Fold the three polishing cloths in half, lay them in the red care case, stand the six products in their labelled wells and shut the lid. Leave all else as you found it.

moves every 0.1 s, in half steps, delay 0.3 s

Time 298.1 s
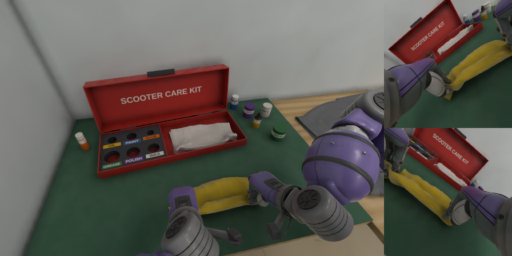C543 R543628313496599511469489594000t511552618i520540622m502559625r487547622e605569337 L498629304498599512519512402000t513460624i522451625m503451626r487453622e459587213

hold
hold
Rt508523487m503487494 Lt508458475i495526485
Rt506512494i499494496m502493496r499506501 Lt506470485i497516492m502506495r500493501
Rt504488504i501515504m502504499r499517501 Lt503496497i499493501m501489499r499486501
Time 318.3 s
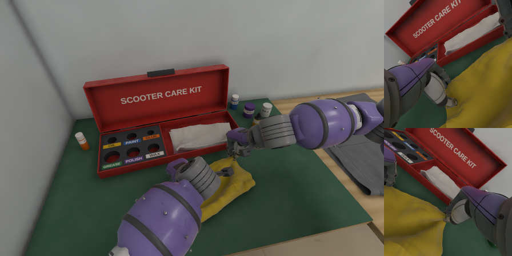C543 R535625350499600500458500591000t513540625i521550626m503550626r487547621e621575338 L495633329500600502548502412035t515489624i521436628m504442626r488444622e468585240

L502508498i500511497m500505500
Lt500493500i500503499m500501500
Lt502474496i499509496m501506497
L501510496t504459488i497518491m501511494
Lt505456481i497523487m502516492
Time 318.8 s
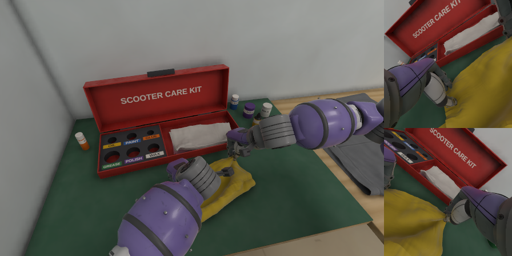C543 R535625350499600500458500591000t513540625i521550626m503550626r487547621e621575338 L495633329500600502548502412023t515488624i521452625m504449626r487452622e468585240

Lt504464483
Lt505464483i497521487m502508496
L498506500
L498508500t506464482
Lt506463481
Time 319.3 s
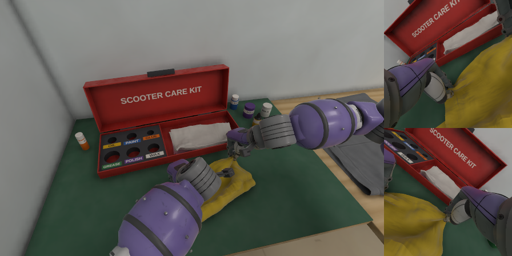C543 R535625350499600500458500591000t513540625i521550626m503550626r487547621e621575338 L495634328500600501548501412000t515468622i521456623m504458622r487453622e468585240

hold
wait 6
R500498500 L498496498
R500494500 L497484496
R500488500502500500500 L497468496500500502500
R502484500 L499456496
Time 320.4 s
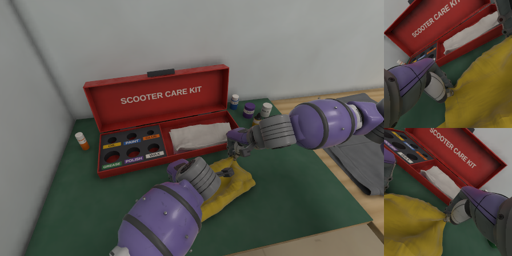C543 R535625350499600500458500591000t513540625i521550626m503550626r487547621e621575338 L495634328500600501548501412000t515467622i521455624m504457623r487453622e468585240

R502480498504500501500 L500452498502500502500
R504478497 L500452498502500502500
R504476497504500501500 L500454498502500502500
R506472497504500501500 L500452498503500504500e504470497
R507466495504500501500 L504454499503502504500
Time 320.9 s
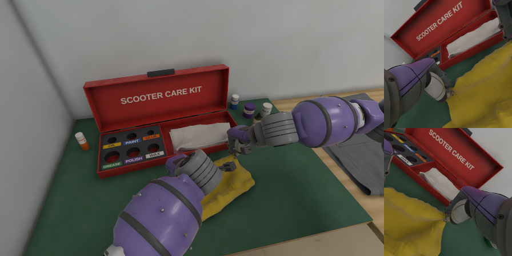C543 R535622350499600501458498591000t513540625i521550626m503550626r487547621e622574337 L495626328499600502548502412000t515466622i521455624m504457623r487453622e468581239

R511462492505502503500 L506454499505504503500
R513458490507502503500 L506456499507506503500
R513456490507502503500 L506458501507508503500
R514456490507502503500 L508460501507510503500
R515456491507502503500 L509460503507508503500
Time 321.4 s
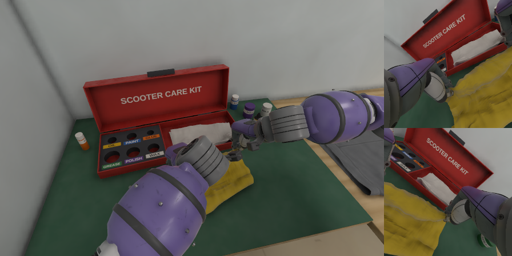C543 R537613349497600505458494591000t513540625i521550626m503550626r487547621e624571337 L495613327497600505546506412000t515466622i521455624m504457623r487453622e469575238

R515456493506502501500 L509458503507508503500
R514456498506502501500e506496497 L509458503507508503500e503478495
R514454500507502503500i496472485e506498497 L511456504507506503500
R514456502505502503500 L511456504506506501500
R514454502504502501500 L511454508506506501500
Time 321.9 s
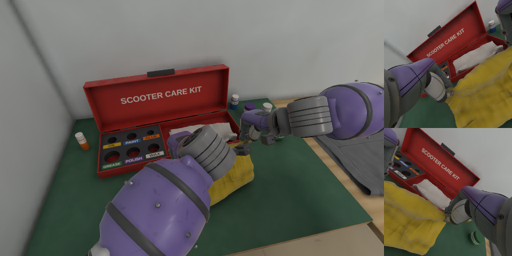C543 R540602347495599512460487591000t513540625i521550626m503550626r487547621e627567335 L497603328494599511539512409000t515466622i521455624m504457623r487453622e469571237

R515456504506504501500 L511456508506506501500
R517456505506504501500 L514456510505506503500
R519456505507502503500 L514456512505506503500
R517458505505502503500 L514458514506504501500
R517460505504504501500e504500499 L514460514506504501500
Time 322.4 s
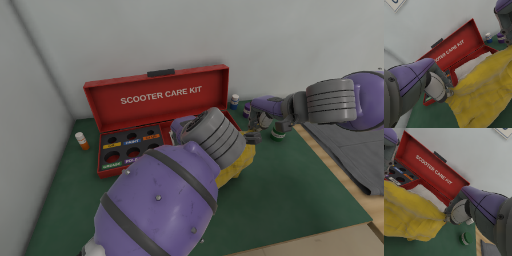C543 R544590347493598517462482591000t513540625i522549625m503550626r487547621e629565334 L500591329494598517534518408000t515466622i521455624m504457623r487453622e470566237

R519458505504504501500e504500499 L514458514504504501500
R519460507504502501500 L517458515504506501500
R519462507504502501500 L517462515504504501500
R517468507504502499500 L514466514504502501500e516480510
R513472506 L510474513504502501500e513482506
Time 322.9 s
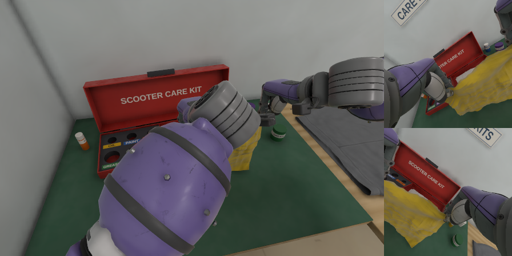C543 R549579349492597521465477591000t513540625i522549625m503550626r487547621e631563333 L504580333493597521530522407000t515466622i521455624m504457623r487453622e474562240

R509480503502502502500 L508482509
R504490501
L502496502
L500500500
hold
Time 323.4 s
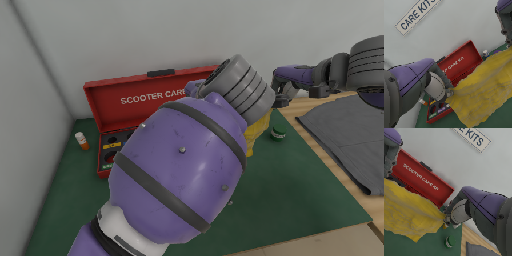C543 R553571351491597524467474591000t513540625i522549625m503550626r487547621e633561331 L507572337492597525527526407000t515466622i521455624m504457623r487453622e478558243

hold
hold
hold
hold
hold
